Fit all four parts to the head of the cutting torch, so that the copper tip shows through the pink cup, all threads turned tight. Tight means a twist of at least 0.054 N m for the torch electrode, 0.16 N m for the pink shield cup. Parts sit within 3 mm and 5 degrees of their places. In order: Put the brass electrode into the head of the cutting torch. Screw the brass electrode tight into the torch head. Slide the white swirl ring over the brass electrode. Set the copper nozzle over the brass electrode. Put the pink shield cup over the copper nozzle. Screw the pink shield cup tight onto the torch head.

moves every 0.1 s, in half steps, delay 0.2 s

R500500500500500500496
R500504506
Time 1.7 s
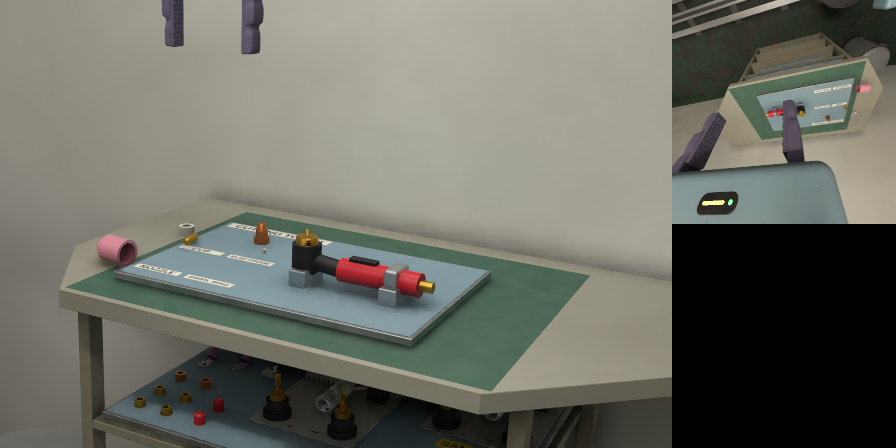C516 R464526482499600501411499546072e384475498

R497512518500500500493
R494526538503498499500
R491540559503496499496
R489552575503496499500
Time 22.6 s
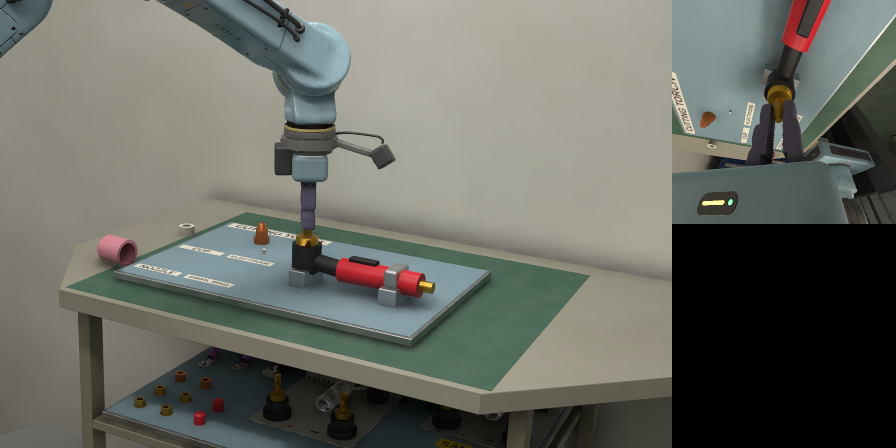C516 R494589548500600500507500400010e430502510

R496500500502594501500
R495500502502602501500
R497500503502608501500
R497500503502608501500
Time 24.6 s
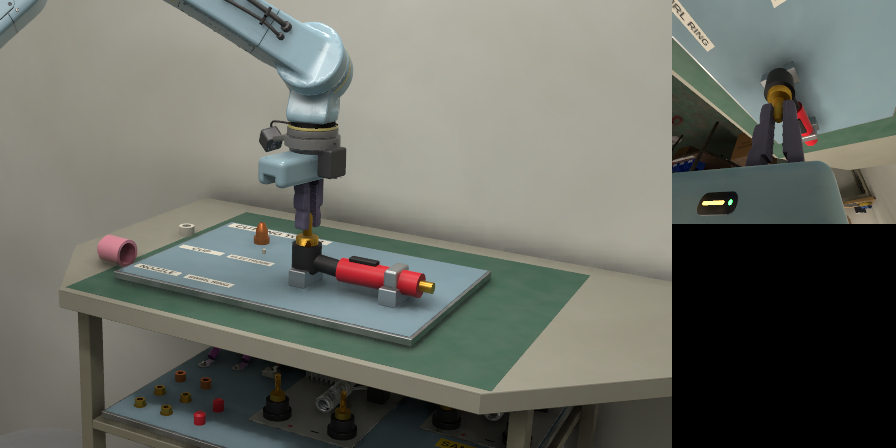C516 R495588550500600500580500560010e420504545

R500500496502612501500
R500500496502612501500
R500500496502614501500
R498500495502614501500
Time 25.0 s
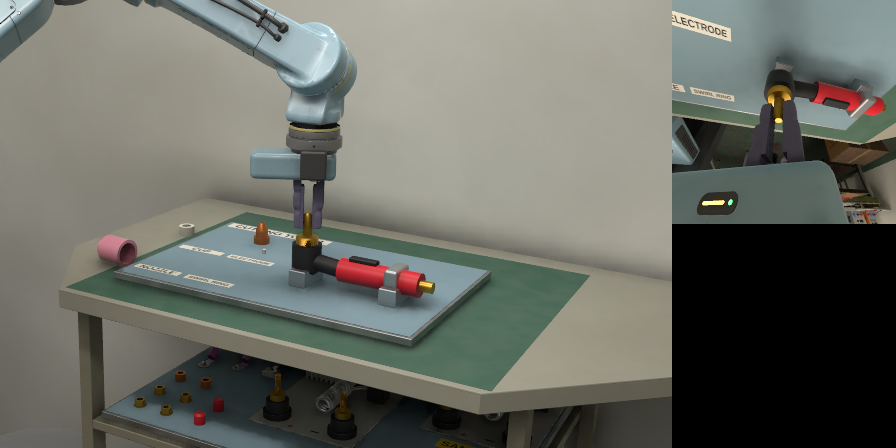C516 R495588549500600500599500490010e419507552

R497500497500612500500
R497500497500614500500
R494500498500616500500
R494500500500612500500
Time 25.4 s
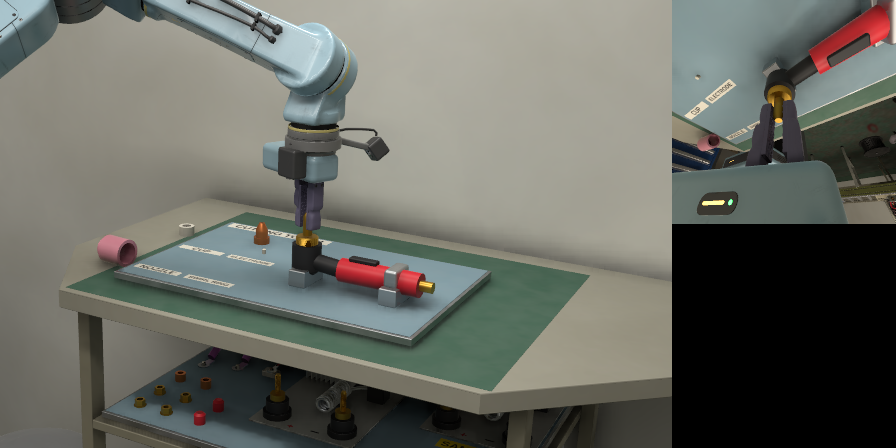C516 R495588548500600500556500417010e418513560

R496500500500612500500
R496500500500608500500
R496500500500594500500
R497500501500574500500e503560537
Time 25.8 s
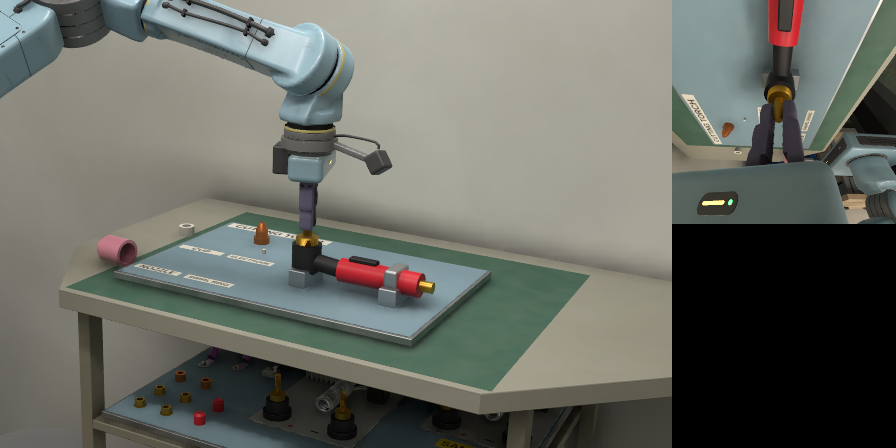C516 R494588548500600500464500407010e417524571

R497500501500540500500
hold
R500500500500500500500
hold
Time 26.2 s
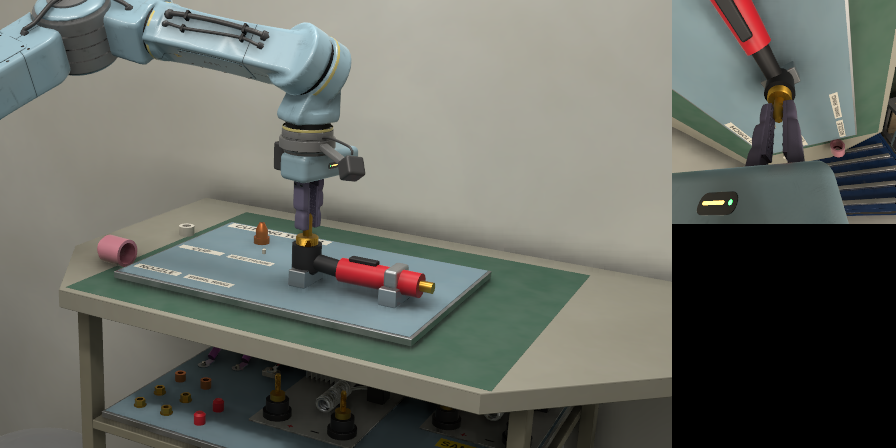C516 R493588549500600500434500425010e417532576

R500500500500500500512
hold
hold
hold
R500500500500492500500
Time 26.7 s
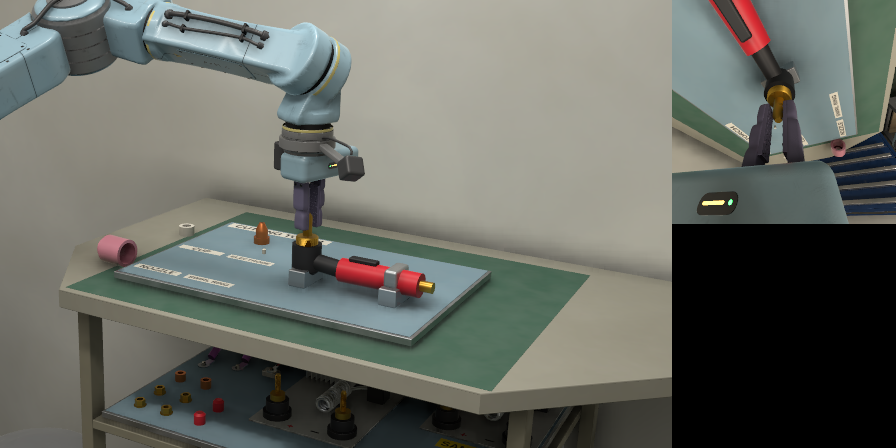C516 R493588548500600500434500425018e417532576

R500500496500464500500
R501500492500434500500
R504500491500408500500
R508500496500392500500
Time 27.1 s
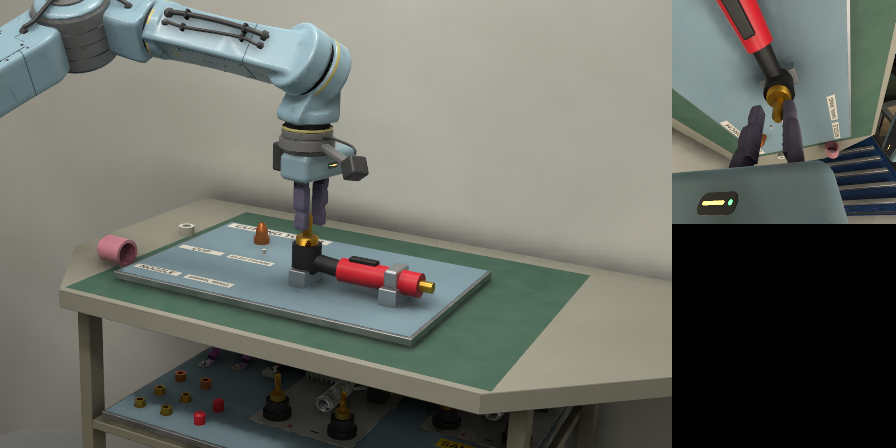C516 R493588548500600500444500417023e417530575

R511498500501384498500
R510498502501386498500
R509498504500384500500
R509500505500382500500
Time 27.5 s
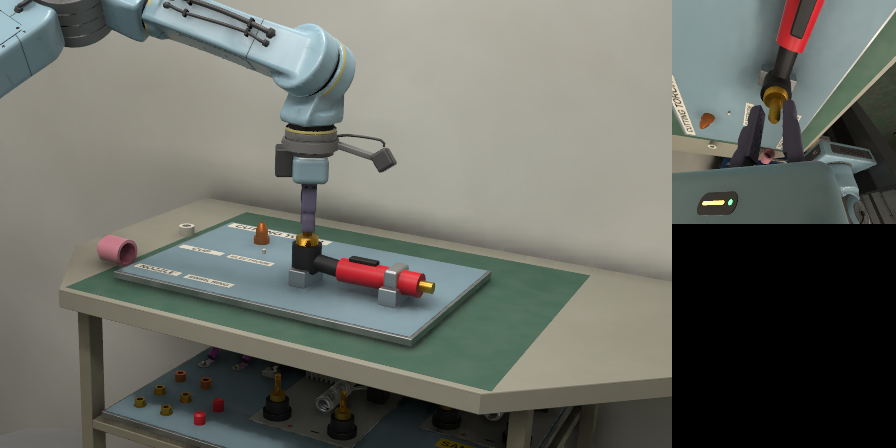C516 R495588547500600500518500402023e417520567

R506500507500386500500
R505498510500388500500
R503498510500386500500
R501500509498384499500
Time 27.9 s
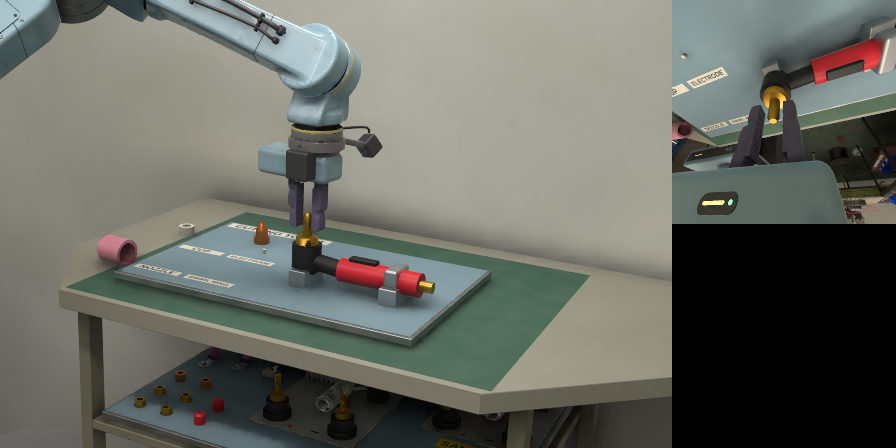C516 R496588548500600500588500452023e419512558

R498500510498384499500
R496500511500386500500
R493500508500386500500
R492500505500384500500
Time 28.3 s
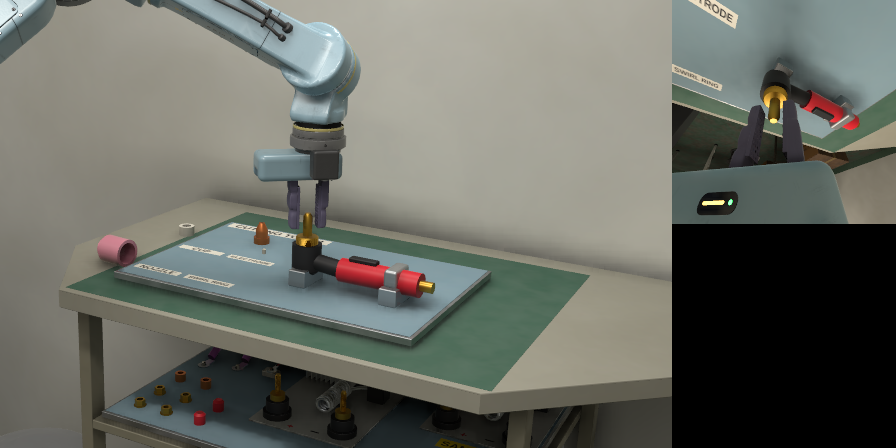C516 R497588550500600500593500537023e420507550

R490500505500382500500
R490500503500384500500
R489500500498384499500
R490500498498386499500
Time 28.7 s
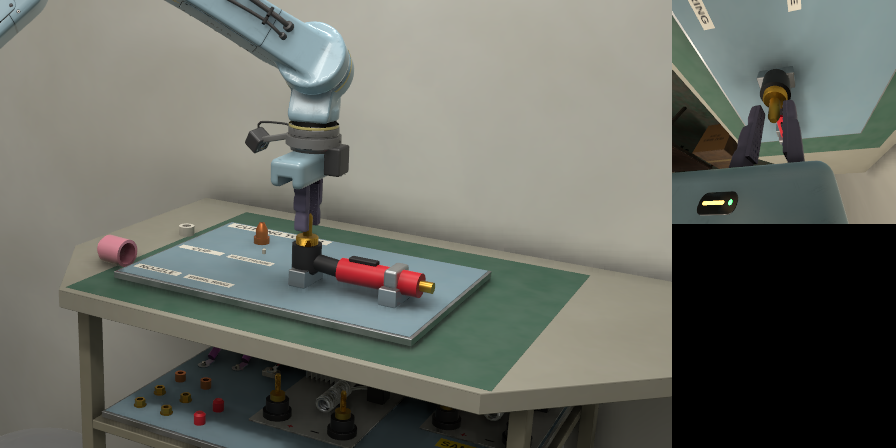C516 R495589552500600500530500595023e421503541

R491500496500384500500
R492500493500386500500
R493500491500384500500
R495500492501386498500
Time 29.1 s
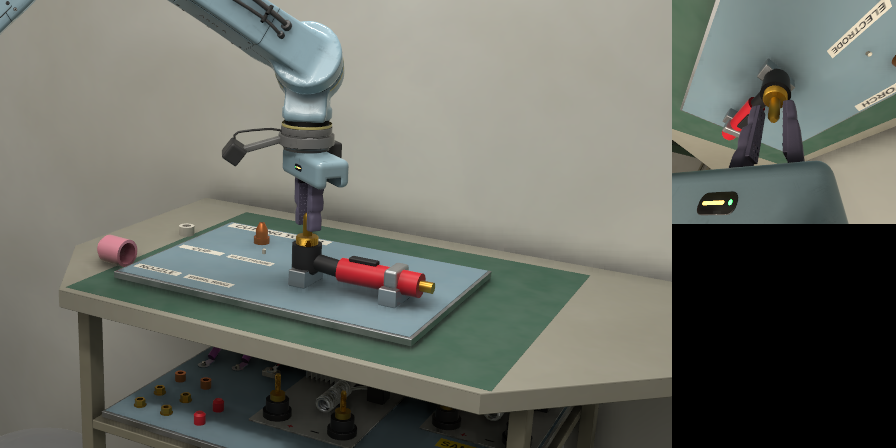C516 R493589551500600500446500584023e422500533

R497500490499390497500
R499500491498392499500
R501500492500390500500
R504500491500394500500
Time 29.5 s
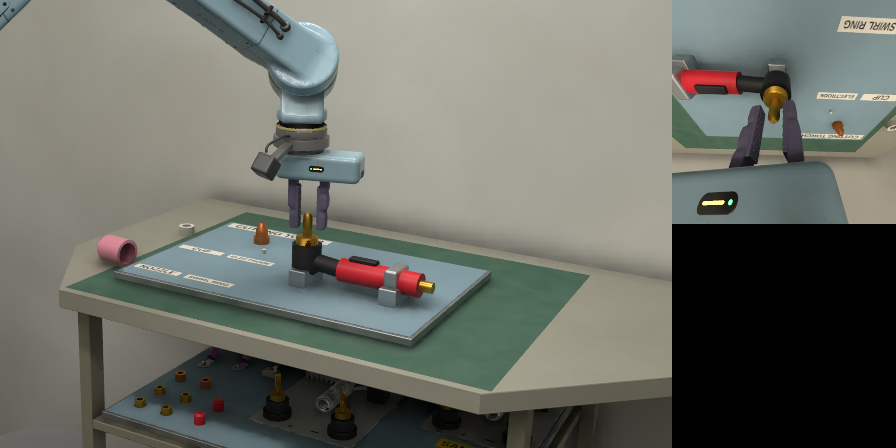C516 R491589549500600500400500501023e424498523

R505500493498404499500
R508500496498418499495
R508500501500454500500
R505500504500484500478
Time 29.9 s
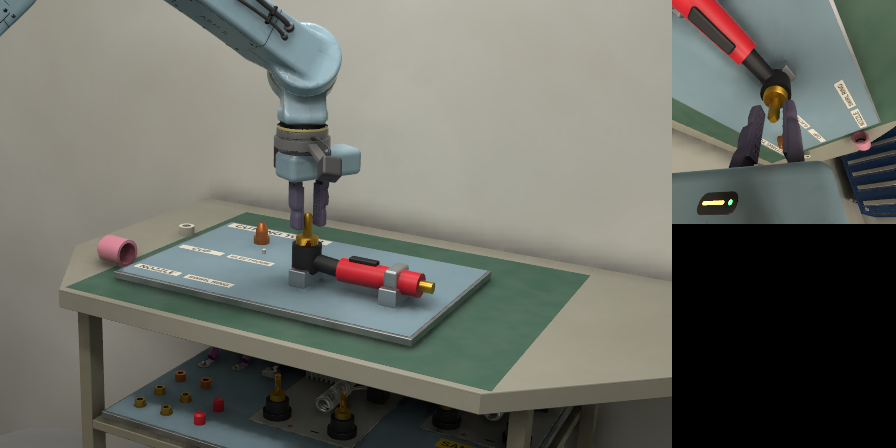C516 R492589548500600500423500436023e426499517

hold
hold
hold
R500500500502504501500
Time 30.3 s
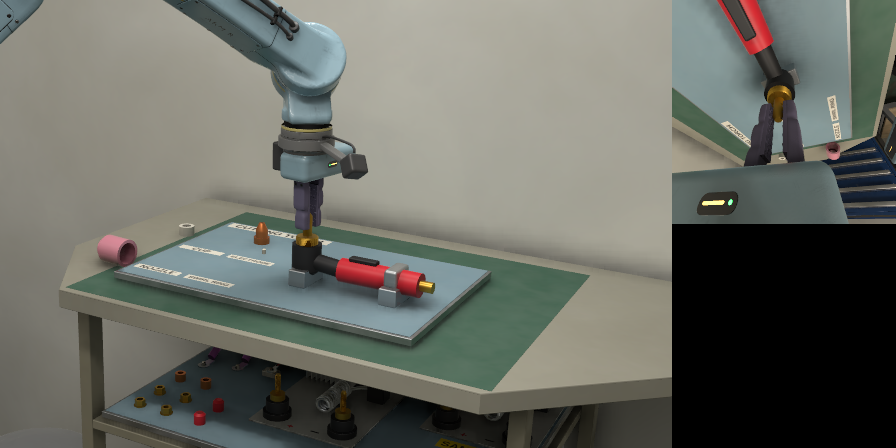C516 R493589548500600500438500422011e427500516

R497500501502530501500
R497500501502560501500
R497500503502584501500
R498500506502602501500
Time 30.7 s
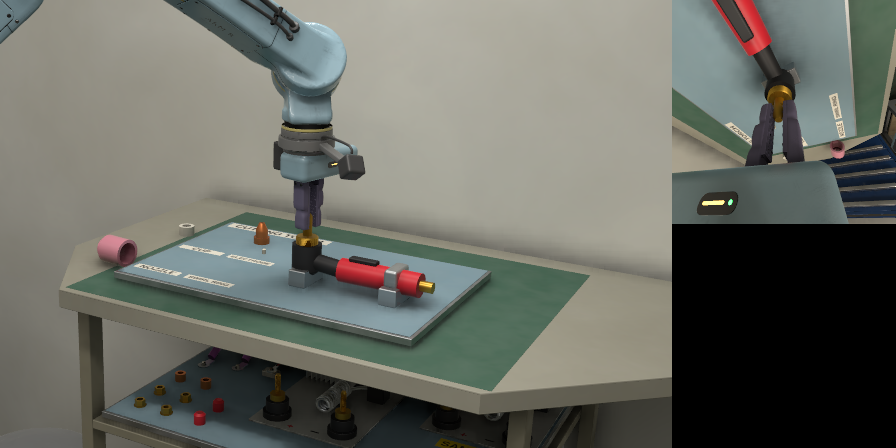C516 R493589548500600500430500428011e427499517

R498500506502608501500
R500500506502610501500
R500500504500614500500
R502500505500614500500
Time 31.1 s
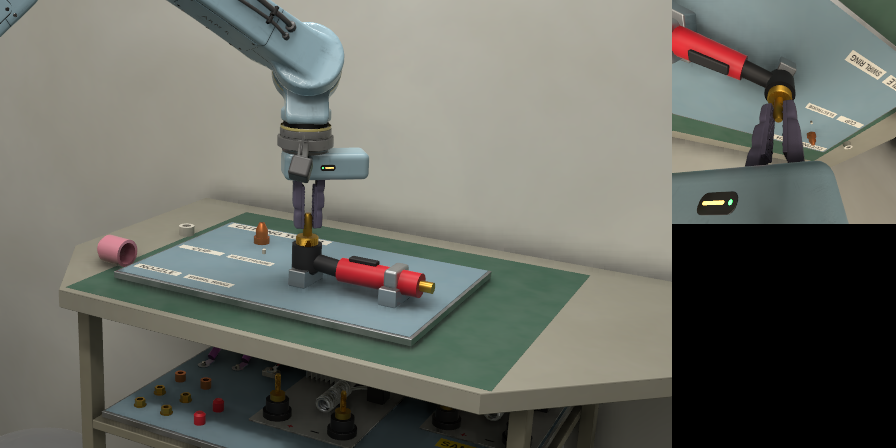C516 R493589549500600500400500492011e425499523

R502500505502614501500
R505500504502614501500
R505500504500616500500e490510543
R506500502500614500500
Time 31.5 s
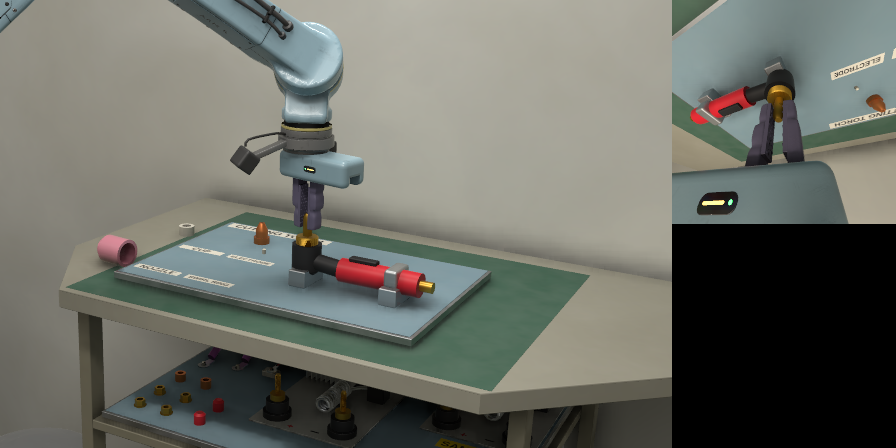C516 R493589550500600500430500571011e423499531

R506500500502614501500
R504500500502614501500
R505500498502614501500
R505500498502612501500
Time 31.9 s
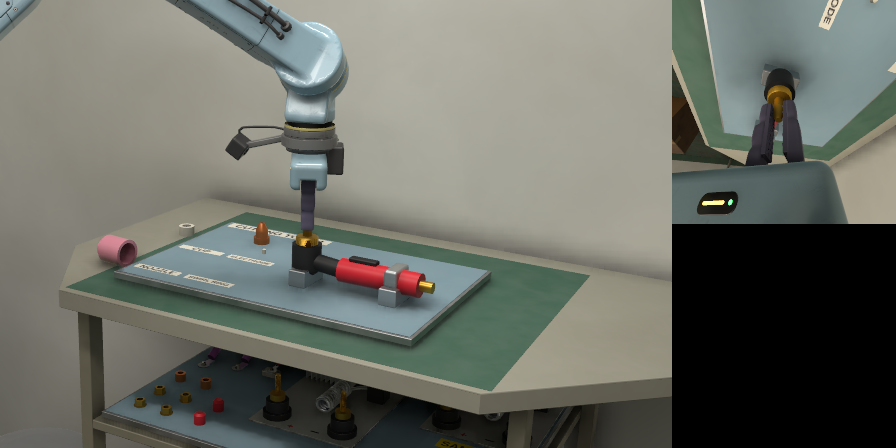C516 R494589551500600500521500598011e421502541

R504500495502614501500
R504500495502614501500
R502500494502614501500
R500500494502612501500
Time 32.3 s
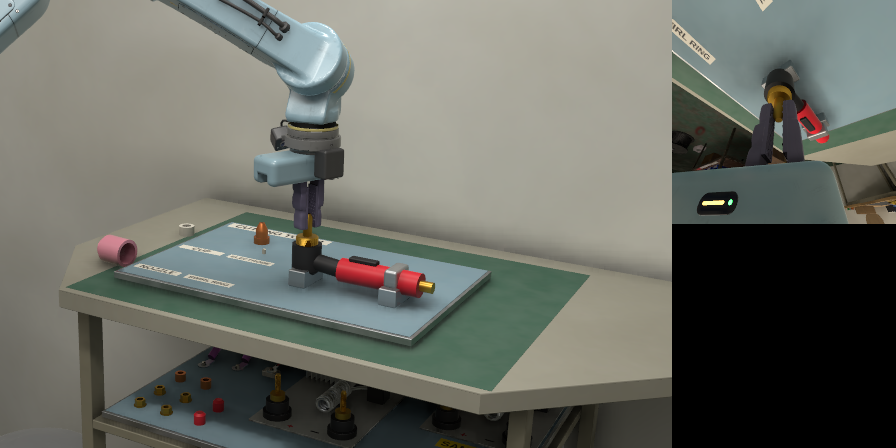C516 R495588550500600500582500557011e420505547

R500500496502614501500
R498500495502614501500e496532545
R498500495500612500500
R495500496500614500500
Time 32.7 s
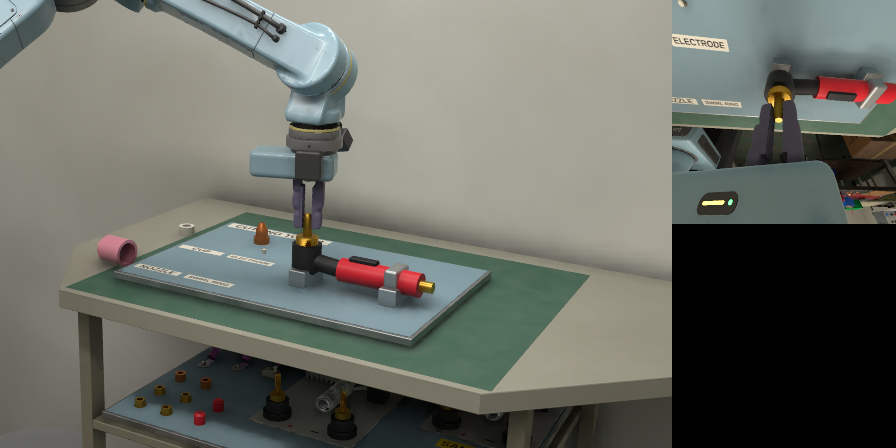C516 R495588549500600500596500473011e418510556

R495500496500614500500
R494502498500614500500
R494502500500612500500
R494502500501614503500
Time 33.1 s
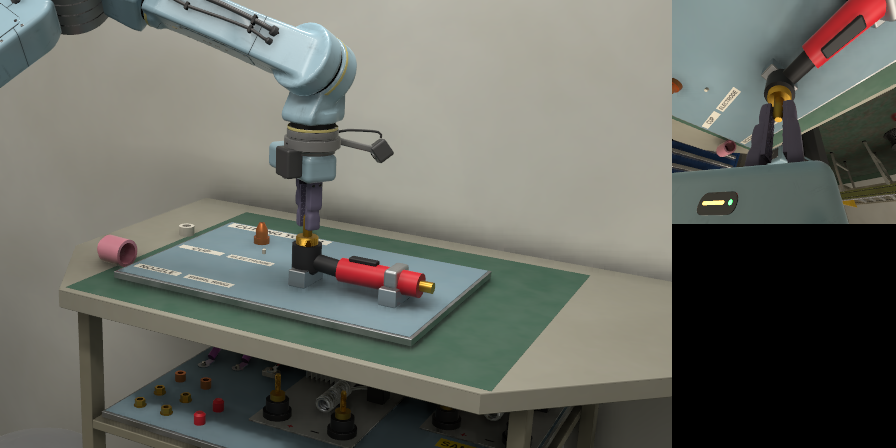C516 R495588548500600500541500409011e417518566

R495502502499602502500
R497502501500584500500
R497502501500552500500
hold
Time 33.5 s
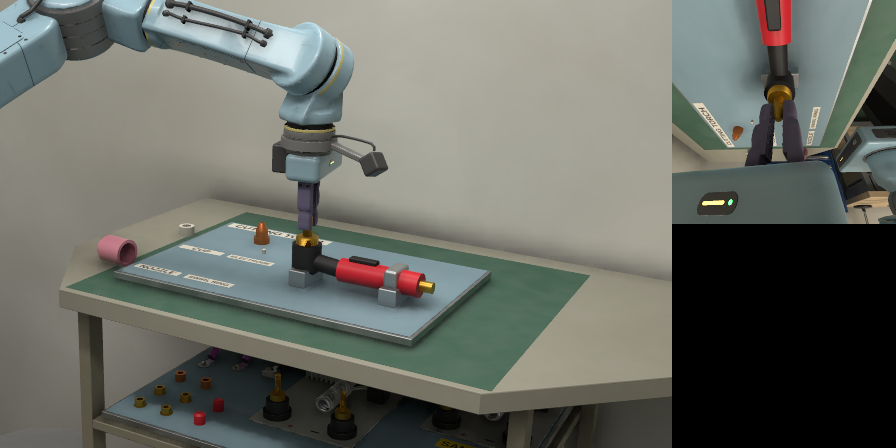C516 R494588548500600500455500411011e417529574

R500502500500504500500
hold
R500502500500500500511
hold
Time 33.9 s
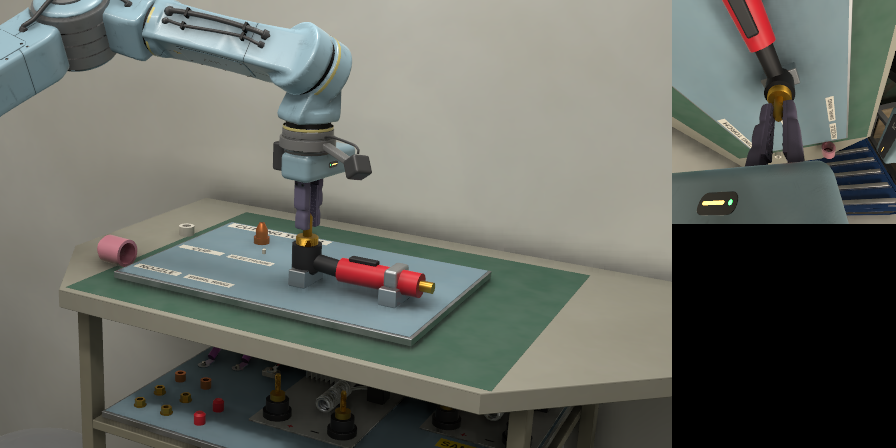C516 R493588548500600500441500419011e417530575

hold
hold
hold
hold
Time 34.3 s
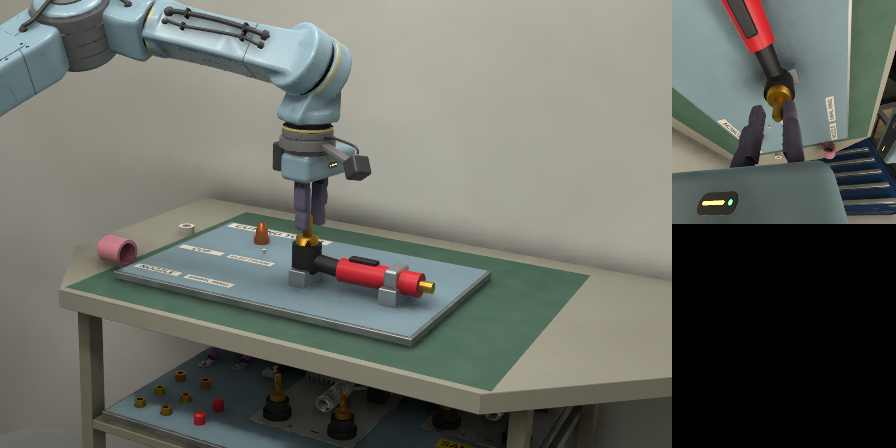C516 R493588548500600500442500419022e417530575

R499498497
R495496496500500500503
R493494497500496500503
R489492502500492500504
R474496514500480500500
R457500524500464500503
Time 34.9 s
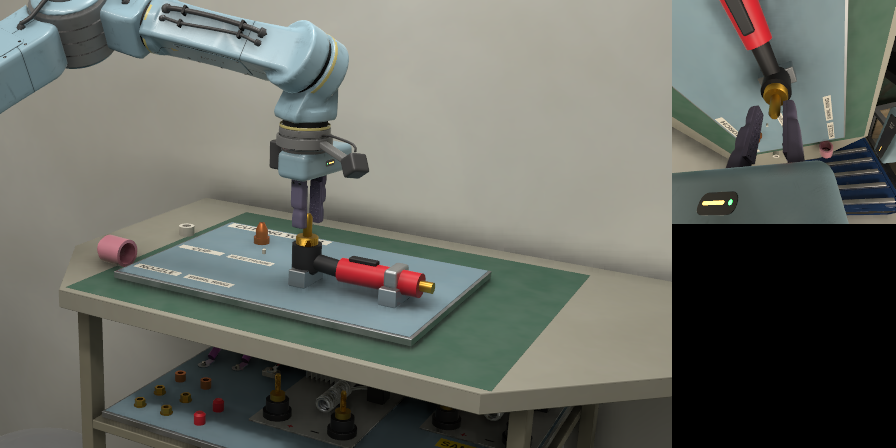C516 R492587548500600500443500418026e416529575

R439510533500450500500
R425520540500438500500
R419524544500434500500
R419524546500434500505
